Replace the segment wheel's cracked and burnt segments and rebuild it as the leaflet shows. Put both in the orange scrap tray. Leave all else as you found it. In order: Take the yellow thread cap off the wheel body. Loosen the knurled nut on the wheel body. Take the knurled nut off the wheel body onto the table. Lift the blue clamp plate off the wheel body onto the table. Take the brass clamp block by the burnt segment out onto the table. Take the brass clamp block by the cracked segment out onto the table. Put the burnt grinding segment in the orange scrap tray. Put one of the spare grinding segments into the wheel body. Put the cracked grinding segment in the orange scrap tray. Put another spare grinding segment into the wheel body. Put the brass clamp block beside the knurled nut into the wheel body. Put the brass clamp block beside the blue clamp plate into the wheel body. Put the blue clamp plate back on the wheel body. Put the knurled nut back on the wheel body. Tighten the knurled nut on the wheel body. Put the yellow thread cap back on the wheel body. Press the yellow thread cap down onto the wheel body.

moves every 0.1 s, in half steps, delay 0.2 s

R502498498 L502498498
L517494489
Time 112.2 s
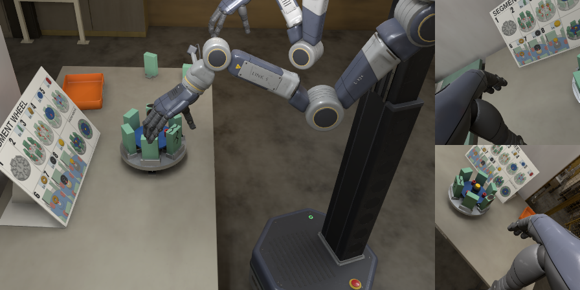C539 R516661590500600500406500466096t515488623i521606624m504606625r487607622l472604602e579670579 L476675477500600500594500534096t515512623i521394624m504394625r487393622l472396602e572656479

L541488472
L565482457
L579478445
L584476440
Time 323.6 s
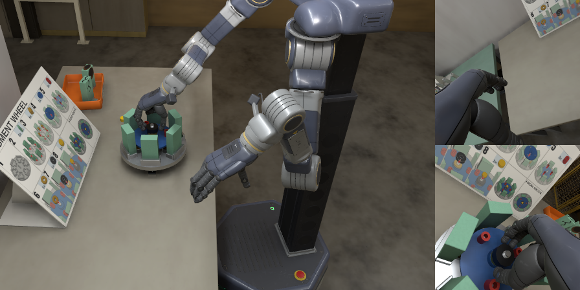C539 R456713529501600500400501502043t515518624i524575626m506575626r490541558l478541552e490682602 L509676428500600500597500522096t515512623i521394624m504394625r487393622l472396602e561690458

R502498502498396500500r500500503l500500502
R502498502498398500500r500500502e476442573
R500500502498406500500r500500502l501500502
R500500502498412498500r500500502
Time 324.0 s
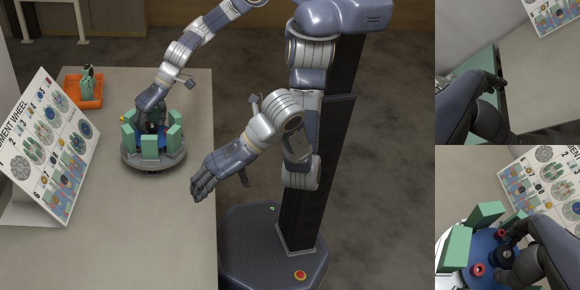C539 R457713529500600501429501430044t515517624i523576626m506576626r490541563l478540556e490677621 L509676428500600500597500522096t515512623i521394624m504394625r487393622l472396602e561690458

R500498502498414498500r500500502l500500502
R498496502498414500500
R498496500498412500500l500500501
R502498498498408498500
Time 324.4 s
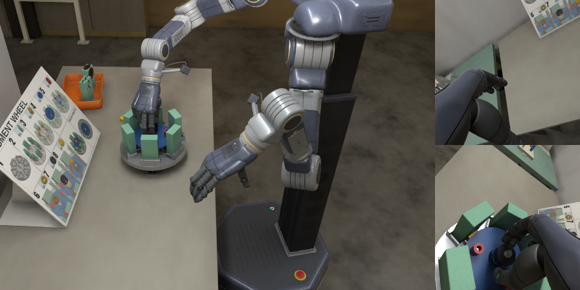C539 R456713529500600501489501401044t515517624i523576626m506576626r490540566l478540558e482663629 L508676428500600500597500522096t515512623i521394624m504394625r487393622l472396602e561690458

R502498500498402500500l501499501
R502498500500398500500
R502498500500398500500e457464403
R502498500500398500500
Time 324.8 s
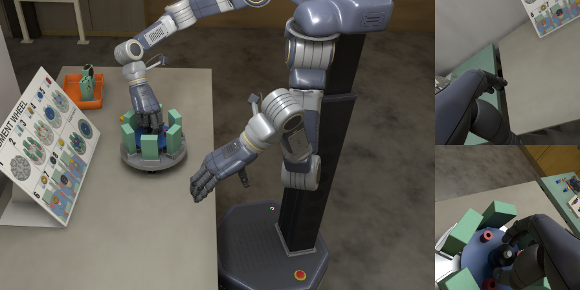C539 R456713529500600501558501418044t515517624i523576626m506576626r490540566l479539559e474659619 L509676428500600500597500522096t515512623i521394624m504394625r487393622l472396602e561690458

R502498500500396500500
R502498500500396500500e485462390
R502500502500396502500
R502500502500396502500
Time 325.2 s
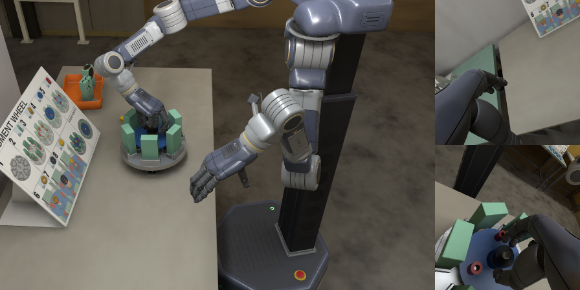C539 R456713529500600500599500484044t515517624i523576626m506576626r490540566l479539560e467652597 L509676428500600500597500522096t515512623i521394624m504394625r487393622l472396602e561690459

R502498502502406500500e508472424
R502498502502446500500
hold
R499500504500498502500
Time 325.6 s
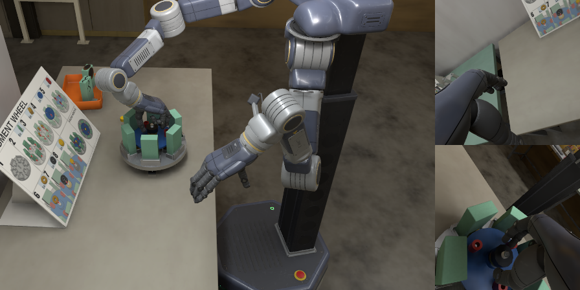C539 R456712529500600500585500553044t515517624i523576626m506576626r490540566l479539560e467645578 L509676428500600500597500522096t515512623i521394624m504394625r487393622l472396602e561690458

R499500504
hold
hold
Rt500501500i500498500m500499500
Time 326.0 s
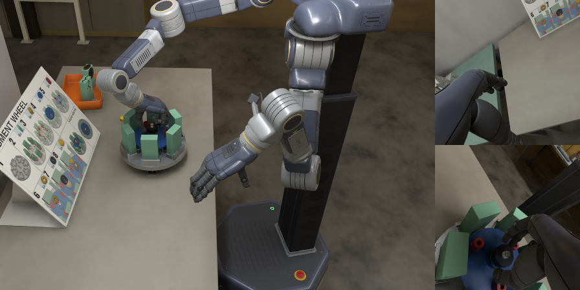C539 R456712529500600500583500555044t515517624i523576626m506576626r490540566l479539560e467644576 L508676428500600500597500522096t515512623i521394624m504394625r487393622l472396602e561690458

Rt500505500i500494500m500494500
R503500503500502500500
R502500502500504500500t500505500i500494500m500494500
R502500502500506500500t500504500i500494500m500494500
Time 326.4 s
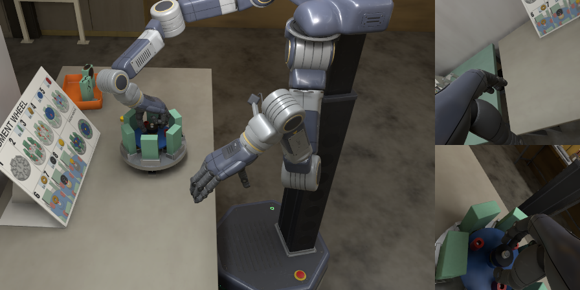C539 R456712529500600500584500555038t515520624i523572626m506573626r490540566l479539560e467644576 L509676428500600500597500522096t515512623i521394624m504394625r487393622l472396602e561690458

R502498502500510500500t500499500i500498500m500494500
R502498502500518500500t501507499i500495499m500497499r500500499l500500499
R502500502500536500500t502516496i499492497m500494496r500500497l500500498
R502500502498558500500t502523494i498489496m500491495l501500497
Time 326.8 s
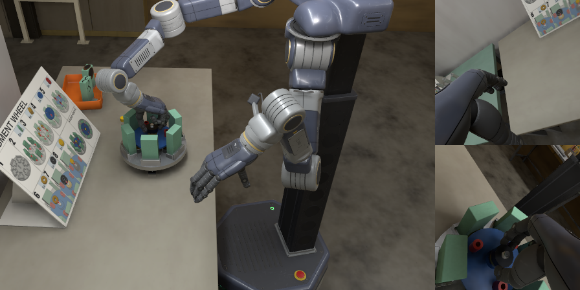C539 R456712529500600501587500549033t515521625i524569626m506568626r490540566l479539560e467644577 L509676428500600500597500522096t515512623i521394624m504394625r487393622l472396602e561690458

R502500502498580502500r500500497e492520564
R502498502500594500500i498488497m500490497r500500497l501501497
R503498505500600500500r500500497
R502498502500602500500r500500497l500500498e517532604
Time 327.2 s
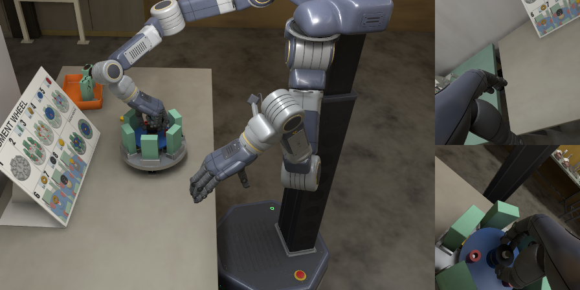C539 R456713529499600500600501501030t515523624i524569625m506568625r490540563l479539557e466648587 L508676428500600500598500522096t515512623i521394624m504394625r487393622l472396602e561690458

R502498502500602500500t504521494r500500497l500500498
R501498504500602500500e534530599
R501498504498604500500r500501497l500501498
R503498503498602502500e542522581
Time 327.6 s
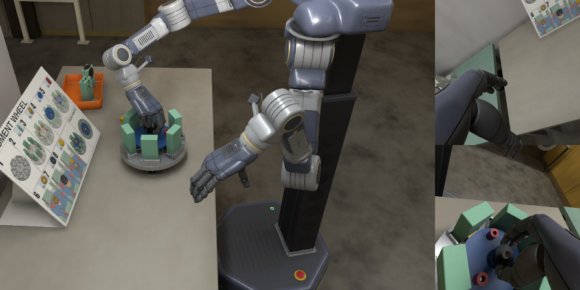C539 R456713529500600501571501430030t514523624i524568625m506568625r490540559l479540554e470655608 L509676428500600500597500522096t515512623i521394624m504394625r487393622l472396602e561690458

R503498503500594502500e540522560
R503498503500588500500r500501499l500501499e541536537
R503498503500586500500
R503498503502584500500
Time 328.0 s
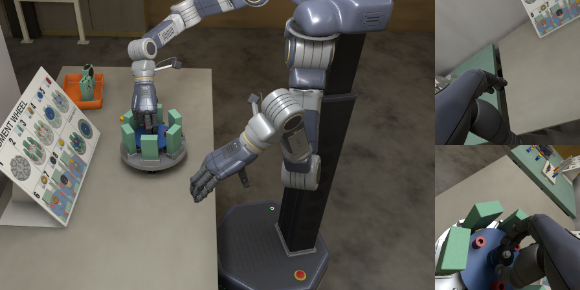C539 R456713529500600500504500400030t514524624i524569625m506568625r490541557l478540552e479661626 L509676428500600500597500522096t515512623i521394624m504394625r487393622l472396602e561690458

R503498503502586500500t504521495i498487497m500489496r499501499e534550485
R504498501502594502500
R504498501502600502500
R504498501502602500500e516548424
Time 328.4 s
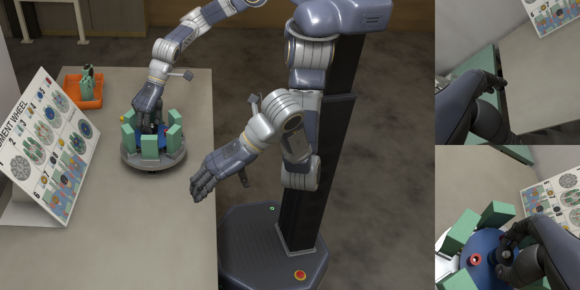C539 R456713529501600500441501419030t515524624i524569626m506568625r490542556l478541551e487670628 L508676428500600500597500522096t515512623i521394624m504394625r487393622l472396602e561690458

R504498501502604500500
R504498501502604500500e492520402
R504498501504602501500
R504498501504602501500e486496395
